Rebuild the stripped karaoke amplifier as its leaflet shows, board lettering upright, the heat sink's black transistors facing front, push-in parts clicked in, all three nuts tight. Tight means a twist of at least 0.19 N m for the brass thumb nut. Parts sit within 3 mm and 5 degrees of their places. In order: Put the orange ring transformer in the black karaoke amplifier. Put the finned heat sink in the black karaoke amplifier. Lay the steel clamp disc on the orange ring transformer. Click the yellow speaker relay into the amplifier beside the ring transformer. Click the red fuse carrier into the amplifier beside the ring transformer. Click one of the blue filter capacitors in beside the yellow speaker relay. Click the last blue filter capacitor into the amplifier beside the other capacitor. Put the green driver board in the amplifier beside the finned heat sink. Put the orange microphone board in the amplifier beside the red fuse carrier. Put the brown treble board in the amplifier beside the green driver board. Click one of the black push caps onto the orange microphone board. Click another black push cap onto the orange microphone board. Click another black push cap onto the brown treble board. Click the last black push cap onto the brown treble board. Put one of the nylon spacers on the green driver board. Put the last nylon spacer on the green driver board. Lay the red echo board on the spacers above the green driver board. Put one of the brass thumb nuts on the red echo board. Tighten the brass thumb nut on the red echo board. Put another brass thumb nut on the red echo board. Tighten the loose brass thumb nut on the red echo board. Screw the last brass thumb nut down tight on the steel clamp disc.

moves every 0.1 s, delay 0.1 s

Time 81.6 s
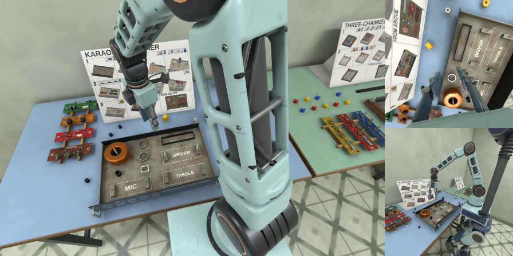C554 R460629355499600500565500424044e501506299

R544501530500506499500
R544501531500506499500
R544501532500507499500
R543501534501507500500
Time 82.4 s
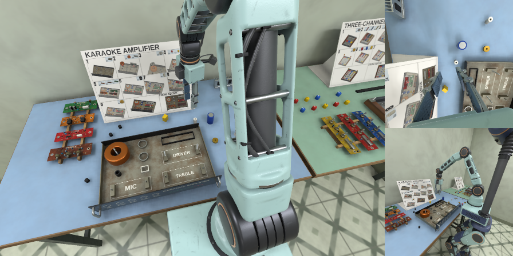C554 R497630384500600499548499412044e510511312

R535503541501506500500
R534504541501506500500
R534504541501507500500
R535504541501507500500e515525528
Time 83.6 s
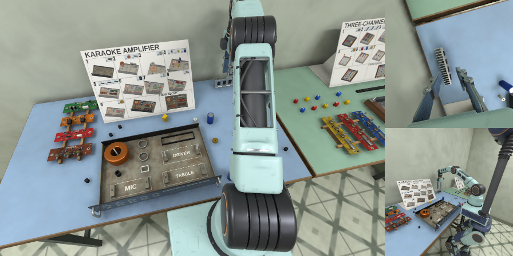C554 R541636435500600499520499402044e529551348

hold
hold
R500499500
hold
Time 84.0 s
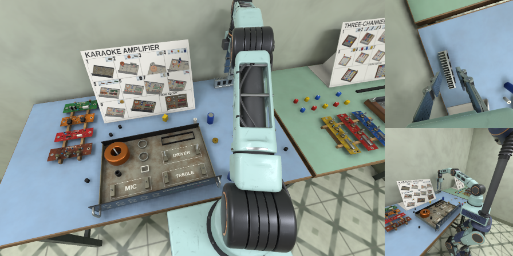C554 R542637437500600500519500402044e531558351

hold
R500505501
R499511502
R499514502
R500513501
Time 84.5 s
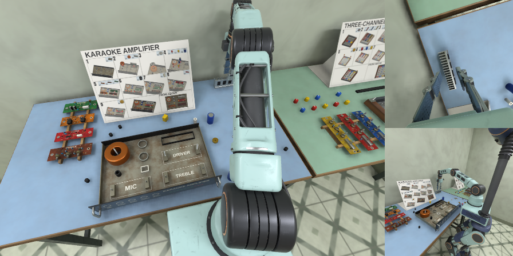C554 R542640437500600500519500402044e531559351

R500513500
R500514500
R500511500
R500506500
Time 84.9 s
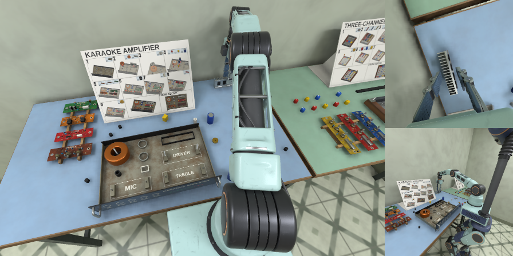C554 R542646438500600500519500402044e531561352

hold
hold
R500500500500500500460
R500500500500500500460
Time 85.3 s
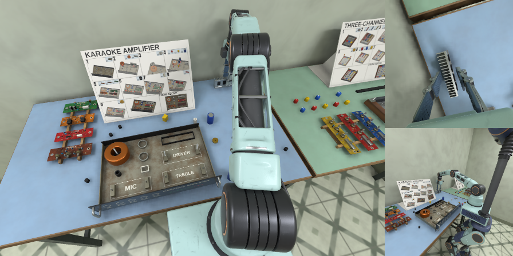C554 R542647438500600500519500402044e531562352

R500501500500500500460
hold
hold
hold
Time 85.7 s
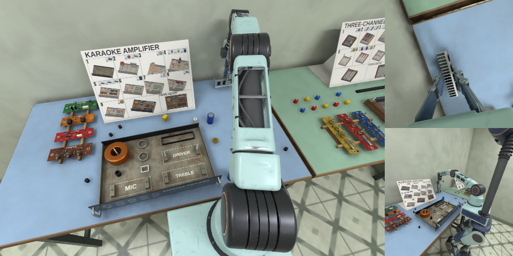C554 R542647438500600500519500402028e531562352

R500499499
R497490494
R493480487
R486477475
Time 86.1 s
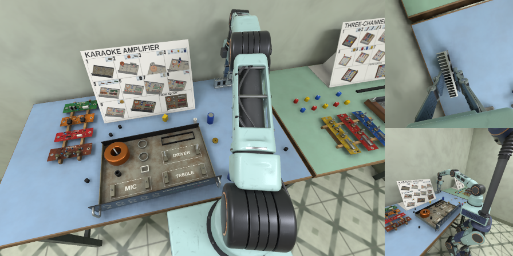C554 R542646436500600500519500402027e530559351

R480481462500499500500
R477486456
R477489455
R477492454
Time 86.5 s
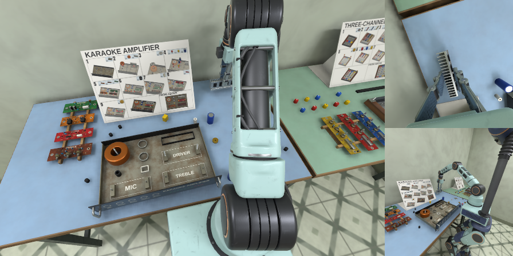C554 R534638422500600501520501402027e524536341

R477491454
R477491455
R476492455499499500500
R476492456
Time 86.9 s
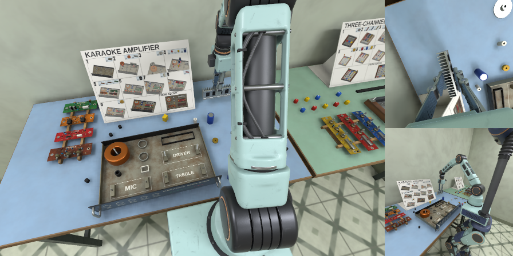C554 R524635402500600501520501402027e519520326

R475492456
R473492458
R471493460
R469493461
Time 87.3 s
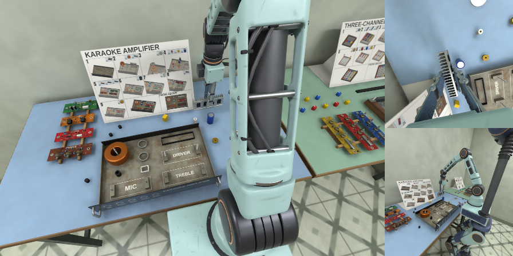C554 R512632384500600501521501402027e515510312

R466494462499499500500
R464494464
R464495464
R465500464
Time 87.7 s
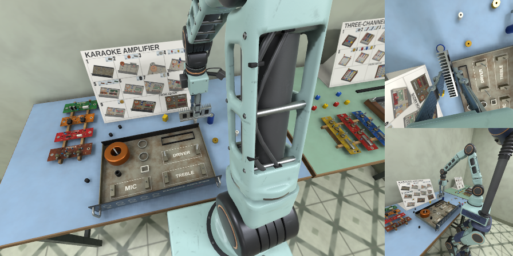C554 R497630367500600501522501402027e511504300

R467506466
R475517475
R484525484
R492523493
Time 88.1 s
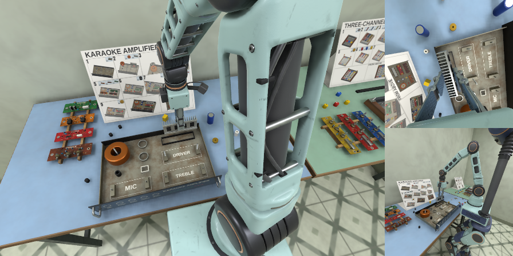C554 R484633354501600501522501402027e508503295

R497515498
R500506499
R501501500
hold
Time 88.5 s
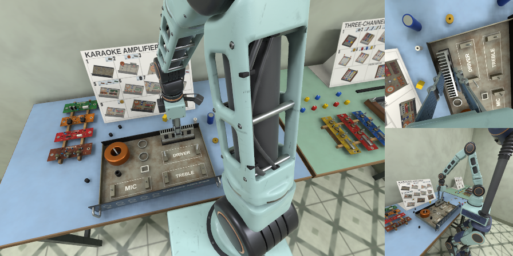C554 R481641352500600500522500402027e505505298

hold
hold
R500501500
R500502500499499500500
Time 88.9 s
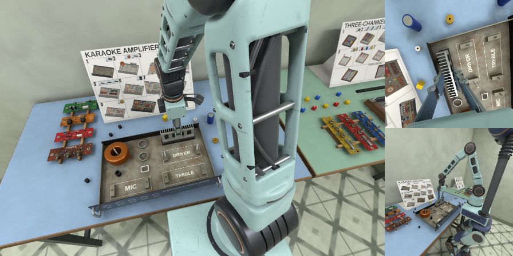C554 R482641352500600500522500402027e505505298

R500502500
R500502500
R500503500
R500503500
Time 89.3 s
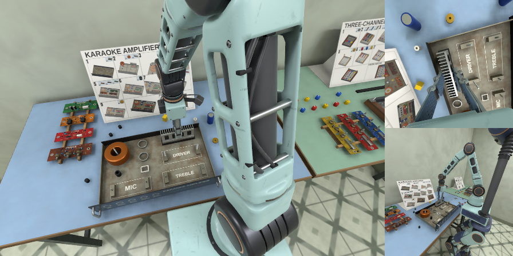C554 R482642352500600499523499403027e505506300

R500503500
R500504500
R500504500
R500504500
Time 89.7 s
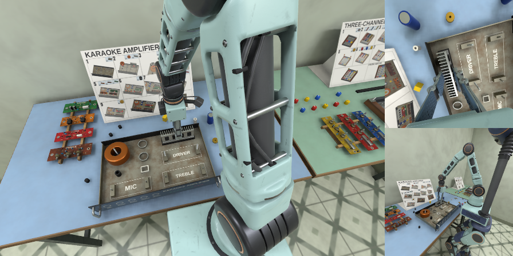C554 R482644352500600499523499403027e504506301

hold
hold
R500499500
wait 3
R500500500500500500510
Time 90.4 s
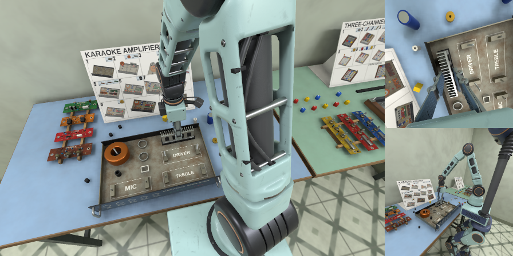C554 R482645352500600499523499403027e504506302

R500500500500500500507
hold
hold
R500497500
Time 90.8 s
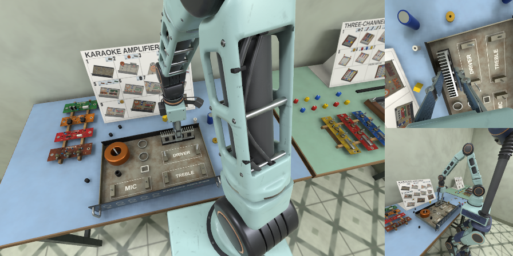C554 R482645352500600499523499403035e504507302

R500486500
R503473500
R512462501
R524461502
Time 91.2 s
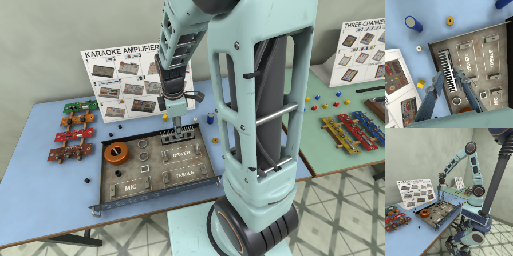C554 R483636352500600500523500403035e506504297

R539478503
R549498504
R554510505
R554513505
